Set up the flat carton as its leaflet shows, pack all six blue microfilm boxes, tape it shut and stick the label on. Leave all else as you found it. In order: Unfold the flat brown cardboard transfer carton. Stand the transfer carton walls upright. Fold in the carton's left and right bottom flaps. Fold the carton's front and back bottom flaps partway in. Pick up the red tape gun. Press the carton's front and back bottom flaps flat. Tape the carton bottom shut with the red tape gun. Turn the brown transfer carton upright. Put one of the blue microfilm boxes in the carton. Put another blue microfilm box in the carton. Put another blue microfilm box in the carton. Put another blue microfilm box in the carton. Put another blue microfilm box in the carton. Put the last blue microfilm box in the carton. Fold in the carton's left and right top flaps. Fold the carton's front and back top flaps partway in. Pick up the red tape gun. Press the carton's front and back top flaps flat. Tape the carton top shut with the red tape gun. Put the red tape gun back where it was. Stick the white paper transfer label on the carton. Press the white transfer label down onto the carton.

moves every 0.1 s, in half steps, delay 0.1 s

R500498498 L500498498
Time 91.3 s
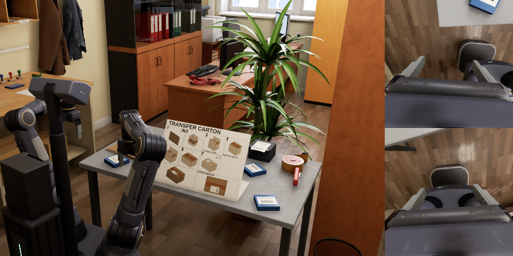C522 R439698621500600500582500443110e468638549 L357687684500600500582500443110e333639610

R500496498 L500496498
R500492498e500492500 L500490498e500492500
R500482498e500480500 L502480498e500480500
R500474498e500472500 L502472498e500472498
R502466498e500466500 L499466496e500466498
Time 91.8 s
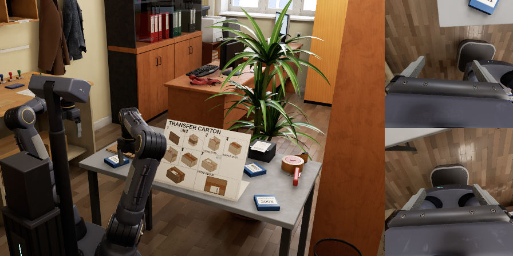C522 R439695621500600500582500443110e468636549 L357684684500600500582500443110e333637610

R502458498e500462498 L499458496e500462500
R500452498e500460498 L500452498e500460502
R500448498e500458500 L502448498e500458502
R499454496e500460500 L500452498e500458500
R500460498e500460500 L500458498e500460500
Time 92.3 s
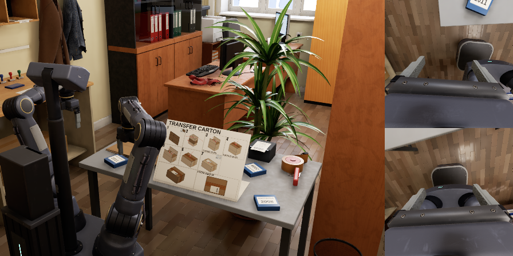C522 R439683621500600500582500443110e468626549 L357671684500600500582500443110e333627610

R500458498e500460500 L500458498e500460500
R502460498e500460500 L502462498e500460500
R502460498e500460500 L502460498e500460500
R500458498e500460500 L500456498e500460500
R500460498e500460500 L500458498e500460500
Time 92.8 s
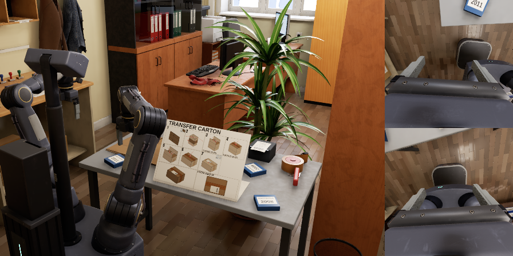C522 R439672621500600500582500443110e468614549 L357660684500600500582500443110e333615610

R500462498e500460500 L500462498e500460498
R500458498e500458500 L500458498e500458500
R499458496e502458500 L499458496e500458498
R501458496e502458500 L501456496e500458498
R502458498e500460498 L502456498e500460500
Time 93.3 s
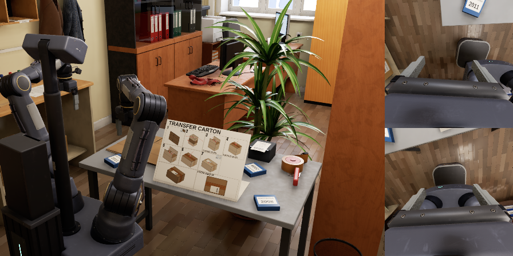C522 R439662621500600500582500443110e468603549 L357650684500600500582500443110e333604610

R500458498e500460500 L500458498e500460500
R500458498e500460500 L500458498e500460500
R500460498e500460500 L500460498e500460500
R499460496e500460500 L500460498e500460500
R499462496e500460500 L499460496e500460498
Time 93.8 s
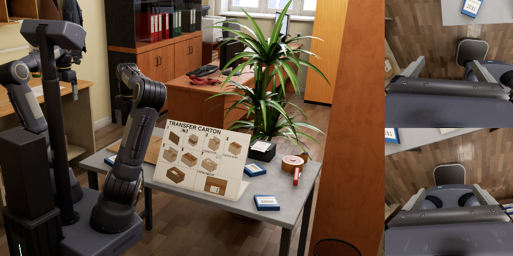C522 R439649621500600500582500443110e468592549 L357638684500600500582500443110e333593610

R502458498e500460500 L501458496e500460498
R500458498e500460500 L501460496e500460500
R500460498e500460500 L500458498e500460500
R500460498e500458500 L500456498e500460500
R501460496e500460500 L500458498e500460500
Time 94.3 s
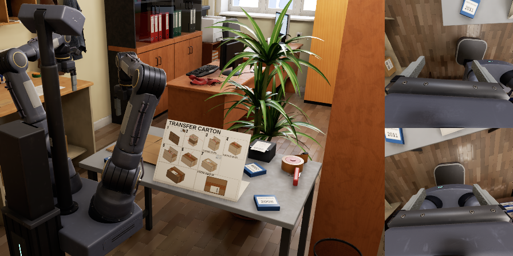C522 R439638621500600500582500443110e468581549 L357627684500600500582500443110e333582610

R501460496e500460500 L499462496e500460500
R500466498e500460500 L501466496e500460498
R500474498e500462500 L502472498e500462498
R499482496e500476500 L500482498e500476498
hold
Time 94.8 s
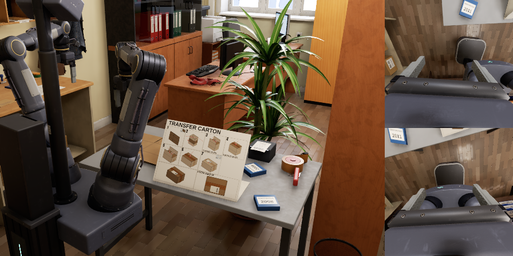C522 R439629621500600500582500443110e468570549 L357618684500600500582500443110e333571610

hold
R525494492504500499500
R554490484505500497500
R580488474509500494500 L501496496
R593486469511500493500
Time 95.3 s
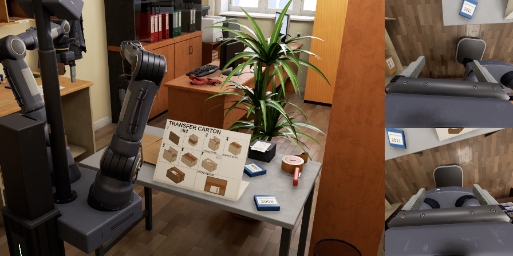C522 R447628619502600503582500443110e469569544 L357618684500600500582500443110e333570610

R603486466510500491500
R604486468510500491500
R602484471511500493500
R604484468510500491500
R604486468510500491500
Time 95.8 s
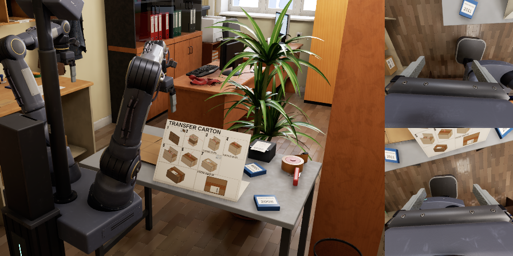C522 R475624611508599513582501443110e467570527 L357617684500600500582500443110e333570610

R604486468510500491500
R604484470510500491500
R602484469510502491500
R604484468510502491500
R600486469510500491500
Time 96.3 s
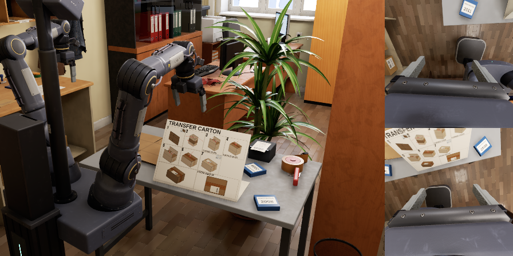C522 R504621603515596523582501443110e463571519 L357617684500600500582500443110e333570610

R583488475509500494500
R560490482505500495500
R533494491
R507498496
R500498498
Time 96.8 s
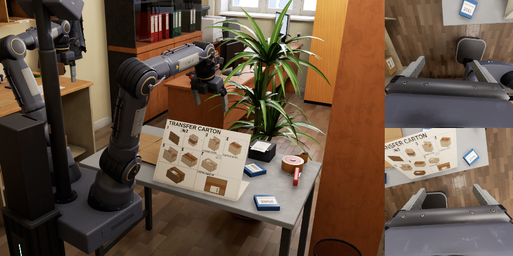C522 R521619598519594528583500444110e463570520 L357617684500600500582500443110e333570610

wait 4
R497498497
hold
hold
hold
B500501499
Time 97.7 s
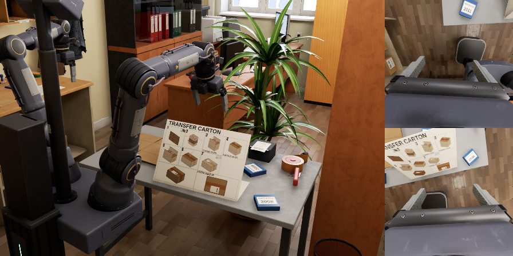C522 R521618598519594528582500443110e463570520 L357617684500600500582500443110e333570610

B500505498
B500511495
B499517492
B499523489
B499528487
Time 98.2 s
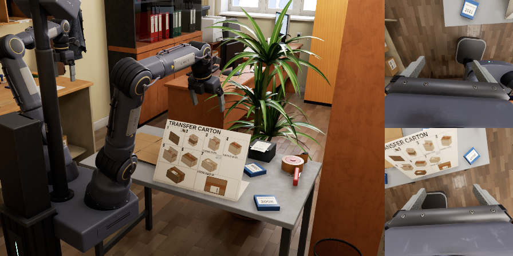C522 R518619599519594528582500442110e458570521 L356617686500600500581500442110e330570613

B499534485
B499539483
B499544480
B499549477
B499552476
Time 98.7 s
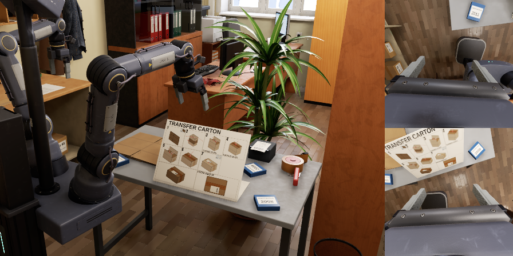C522 R502618602521594526577500437110e440570528 L346617701500600500577500436110e318570628

B499557474
B499560473
B499564471
B499566470
B499568469
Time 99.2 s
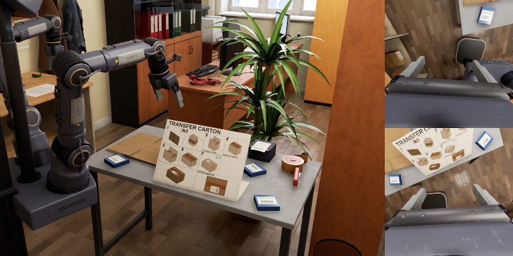C522 R479618610524594524570500429110e410570542 L334617724500600500570500429110e299570654

B499570468
B500571467
B500572467
B499573466
B499571467
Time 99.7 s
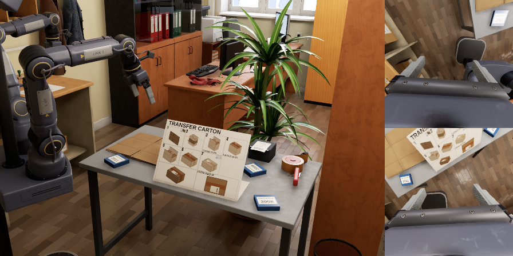C522 R453618622527594520561500421110e376570563 L324617754500600500561500420110e280570688

R500500498502500500500 B499572467
B499573467
B499570468
B500568469
R501500496 B500566469
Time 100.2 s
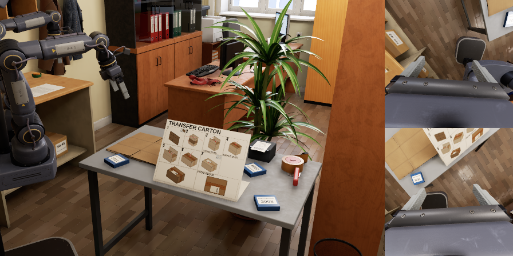C522 R428618637530594518550500414110e345571588 L317617784500600500550500413110e265570724

B499561472
B499560472
B499556474
B499553476
B499547479
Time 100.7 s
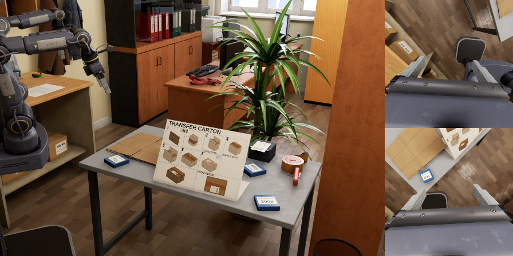C522 R409618652531594514541500409110e320571613 L314617810500600500541500409110e256570757

B499543480
B499539482
B499534484
B499527488
B499522490
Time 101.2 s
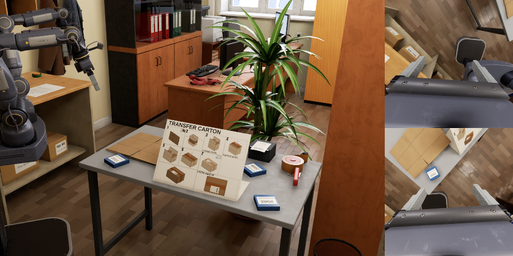C522 R398618662532594512535500406110e305571631 L314618826500600500535500406110e252570780

B499517492
B500511495
B500505498
B502504498
B508509494
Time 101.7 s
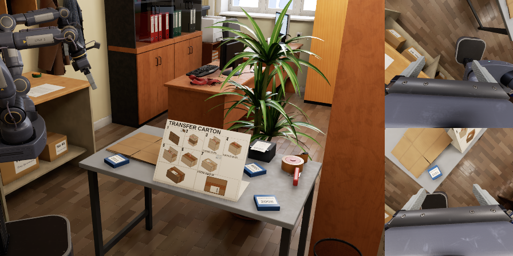C522 R394618667532594511532500405110e300571638 L314617833500600500532500405110e251570787

B515518489
B522526485
B528534481
B533539477
B537543473
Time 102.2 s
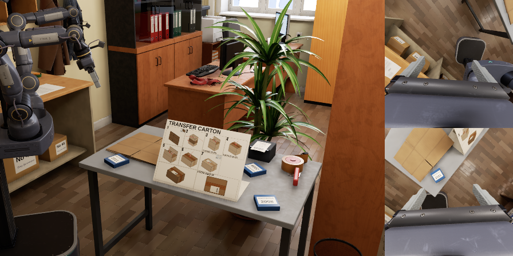C522 R398618676533594510527501404110e302571650 L327617846500600500527500404110e260570802

B541548471
B541549471
B543550470
B542549470
B539546472
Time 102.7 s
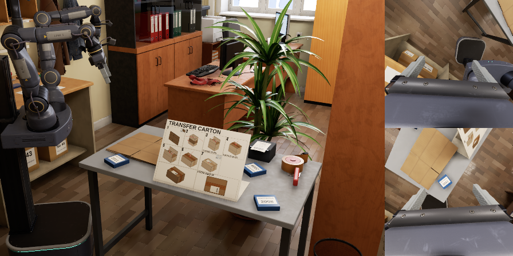C522 R407618694534594506516500401110e309571678 L356617871500600500516500401110e283570834

B537543474
B533538477
B527532481
B520525485
B514517490
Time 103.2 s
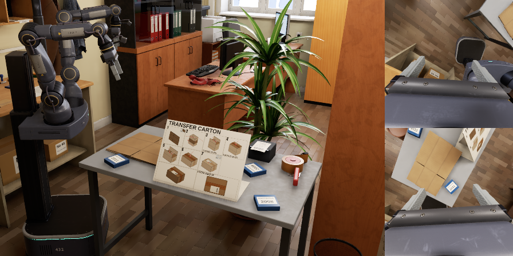C522 R416618707534594503507500400110e317571701 L381618888500600500507500400110e306570859

B507508495
hold
hold
hold
hold
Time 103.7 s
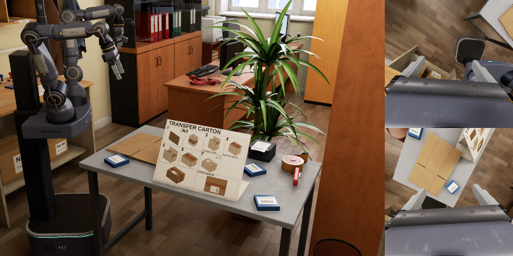C522 R417618708534594502506501400110e319571706 L384617890500600500506500400110e311570864

hold
hold
hold
R507514503498496502460 L503512479500496500460
R518530506498490502460 L509528457500490500460
R528540508498488502460 L516544437500486500460
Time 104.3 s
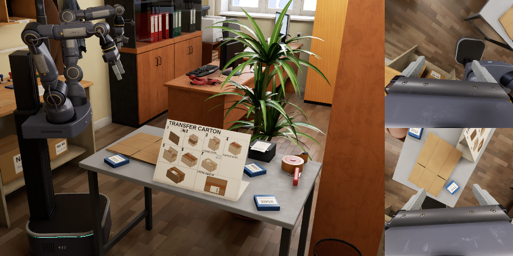C522 R418620709534594502507500400110e320570706 L384619888500600500507500400110e311570864

R533548509497486505500 L521554421500484500460
R535554510497484505460 L522556417500484500460
R538560512497482505467 L522558415500482498460
R538560512495482507500 L520558416500482498460
R540560512495480507500 L520558416498482500460
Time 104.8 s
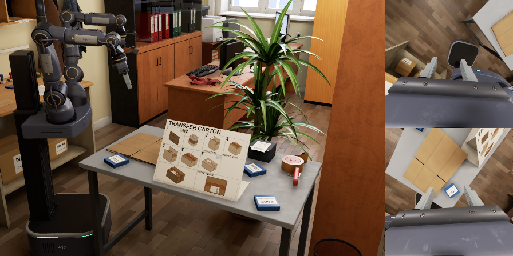C522 R427634712529596505522498402070e332570707 L390633868500600500522500402046e312570864

R540560512497480505500 L522558415498482500469
R540560512497482505500 L522556415500482498500
R538558512497482505500 L520556417500482498500
R538558514495482505500 L520558417500482500500
R540560513495482505500 L522558415498482500500
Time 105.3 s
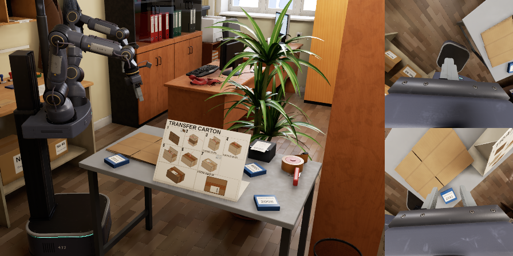C522 R439651715522597506539497408050e350573709 L397650844500600500538500408000e324570866

R540558512497482505500 L522556415498482498500
R537558510497482505500 L520556417500482498500
R538560512497482505500 L520558416500480498500
R540558513495482505500 L522556417500480498500
R538558512495482505500 L522556417500482500500
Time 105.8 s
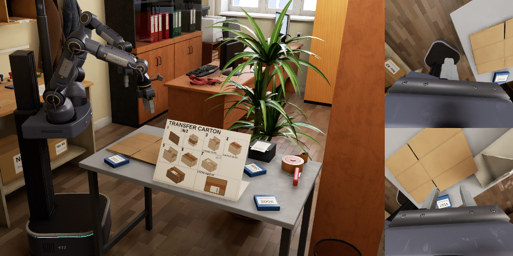C522 R450668718515599506555496417050e369581711 L403666821500600500554500416000e346573861

R538558512497482505500 L520556417498482500500
R540560512497480505500 L520558416498482498500
R540558512495482505500 L520558417500482498500
R538558512495482505500 L521556419500482498500
R538558512497482505500 L520556417500482498500
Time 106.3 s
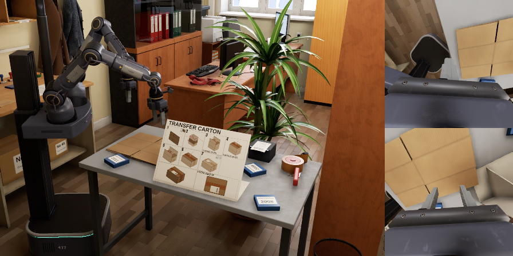C522 R462685722508600504569497428050e386594714 L410683797500600500568500427000e366579845

R540560512497482505500 L522558415498482498500
R540558512495482505500 L522556417498482500500e552550429
R536558512495482505500 L521556419500482500500e545554428
R531556511497486505500 L521558419500484498500
R525554509498488502500 L520562424500484498500
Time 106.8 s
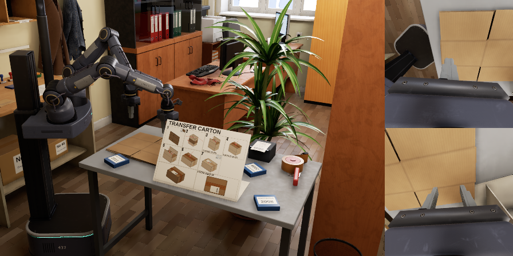C522 R473702725502600501581499441050e400612718 L416699774500600500580501440000e380591824

R513546505498492500500 L511558450
R505538503 L504550481498496498500
R500520502 L500528498
R498504502500500500500 L498508502
L498498502500500500500
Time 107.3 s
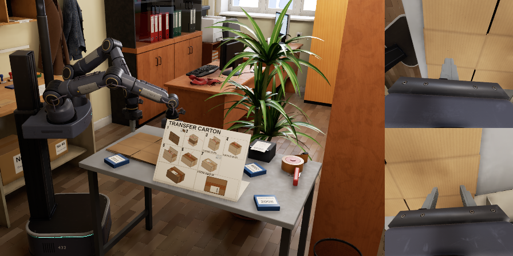C522 R477714726500600500584500446050e405623721 L419713762500600500585500447000e386602812

L498498502
R496502501 L497502503
R497522503 L497522503
R497544505 L495546505
R497560505 L497562505
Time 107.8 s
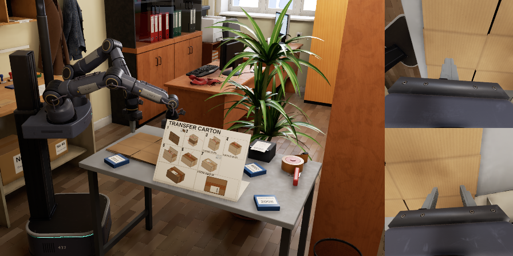C522 R477714726500600500584500446050e405625721 L419714763500600500585500447000e387604811

R498560502 L499564504
R498550500 L498550502
R498532500 L498532500
R496518501 L498518500
R497516503 L498512502500502500500
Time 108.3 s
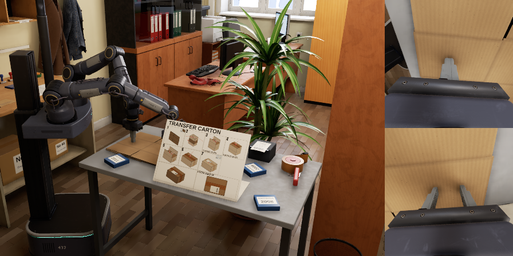C522 R477729726500600500584500446050e408634722 L419729763500600500584500446000e390612807

R495518503500502500500 L499510506
R493518504500504500500 L501510512500504502500
R489518505500508500500 L503510522500508502500e511508520
R485518507500512500500 L504510534502512500500e512506526
R480518513500516500500 L506510544502514500500e511502528
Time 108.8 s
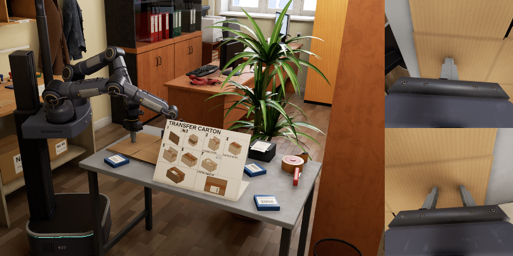C522 R477729726501600500583500444050e408633721 L420730764500600499583499444000e391613808

R477518515500518500500 L508510552502516502500
R473518518500520500500 L509510559502520502500
R473518516500522500500 L511510559502522502500
R469518517500524500500 L511510559502524502500
R468518520500524502500 L514510560502524502500
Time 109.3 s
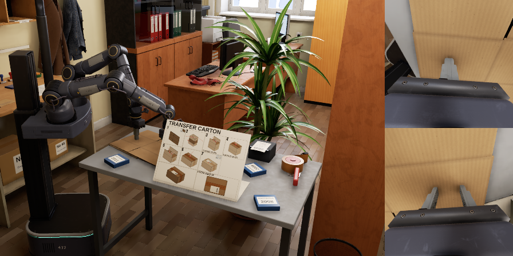C522 R472729728501600500572500430050e406628722 L423730776501600499572499430000e394612818

R464518522500526502500 L515510564502526502500
R463518525500526500500 L517510564502526502500
R461518525500526502500 L518510563502526502500
R460518523500526502500 L520510559502526502500
R459518526500526502500 L522510559502528502500
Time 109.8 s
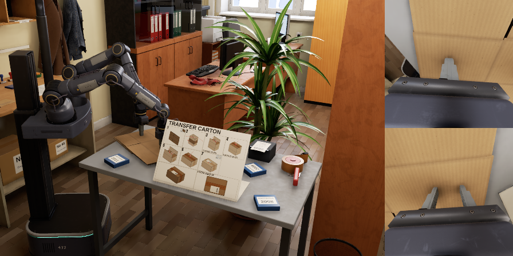C522 R465729733501600500553500415050e405621725 L428730791500600499553499415000e396612831

R459518526500526502500 L519510555502526500500
R461518527500522502500 L517510549502524500500e507516541
R463518527500520502500 L516510545502522502500
R465518526500520502500 L518510543502520502500
R466518524500518502500 L515510538502518502500
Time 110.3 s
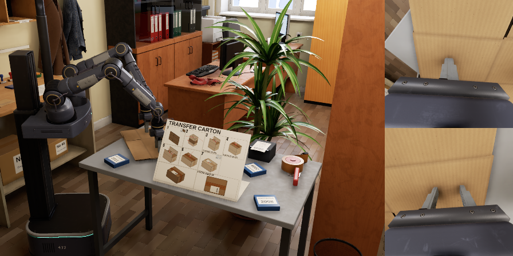C522 R457729739501600500531500405049e402614730 L435730804500600499531499405000e397615843

R470518521500514502500 L511510532502514502500
R472518521500512502500 L509510529502512500500
R477518517500508502500 L505510523502510500500
R482518512500506502500 L504508516
R486512509 L501502512504502501500
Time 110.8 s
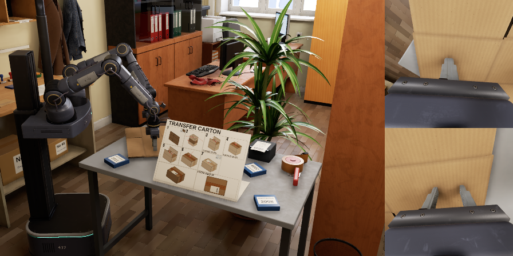C522 R452729743501600500518500402050e401611733 L439730810501600499518499402000e397617849

R489502507 L496492509
R491478506 L495470505
R494454499 L497450505500500500500
R494450483506500501500 L490450519496500499500
R494460466513500503500 L482464537494500499500
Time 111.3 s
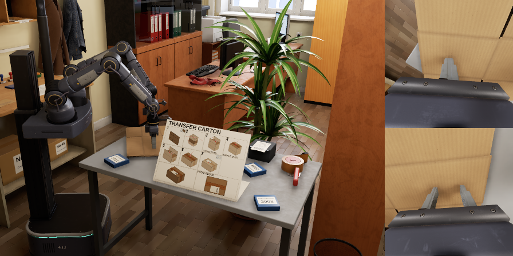C522 R450724744501600500517500401050e399607733 L439724812500600500517500401000e395612850

R496458448517500504500 L476464557489500498500
R496450435521500503500 L472456574485500497500
R492446430525500502500 L467452581483500498500e440472596
R493452432526498504500 L468460577485500497500
R494488454517498504500 L479494552489500498500
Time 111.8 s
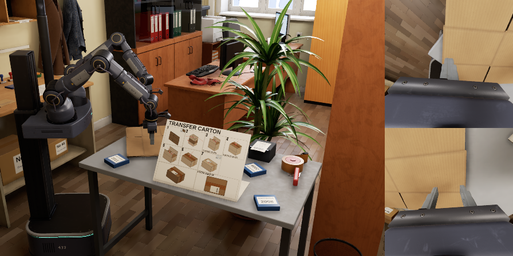C522 R449712729498598518516518403050e392601713 L432713828502599489517489402000e383603869

R498522480 L491524523
R499524496 L498524509
R498508498500502500500
hold
hold
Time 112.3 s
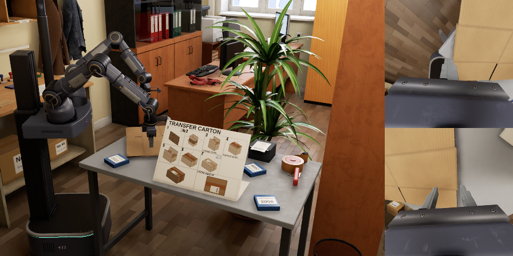C522 R449712722495597525516526405050e391605706 L430714836503599484517484403000e379603876

hold
L498500500
hold
L496500501
hold
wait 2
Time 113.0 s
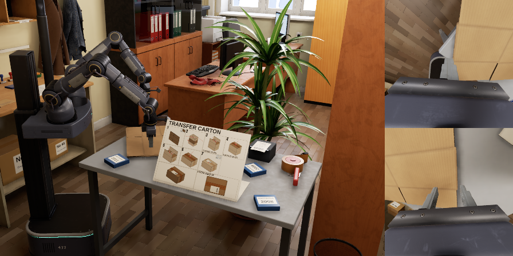C522 R449712722496597525516526405050e391605706 L429714836503599484517484403000e379603876

R503522503 L499522496
R503546505502498500500 L501546494
R502562508 L503560493
R500564508 L501564494
R498552509 L499554494
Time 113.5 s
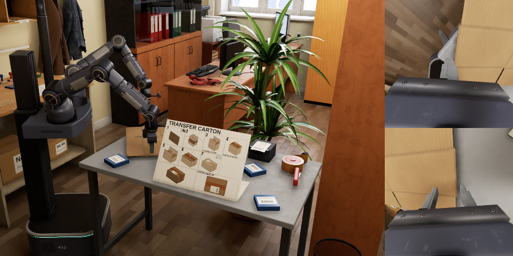C522 R449723724495596526517527405050e395611706 L430725835502599484517484403000e383609875

R496536509 L500536492
R495518513 L500518490
R496506517 L500506490
R493500522 L500502492
R492498527 L499500494
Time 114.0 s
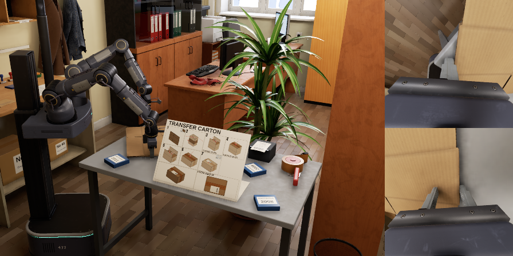C522 R449730726496596526517526405050e398616707 L430732832503599484517484403000e388614872

R494492530500500500500
R493480534
R492468537
R491460541504500501493
R491458541509498502500
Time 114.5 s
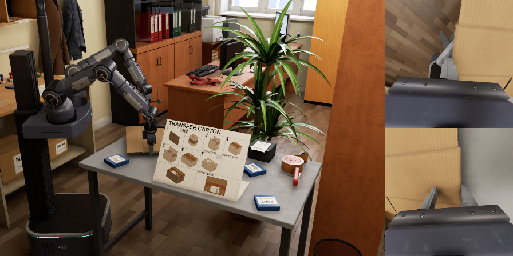C522 R448725731497597523516524404053e397612711 L430732834502599486517486402000e388614872

R491456541513498503487
R489454543517498502500
R489454541517498504490
R490450539520498506500 L501500475489500498500
R490446539522498505490 L502500473483500498500
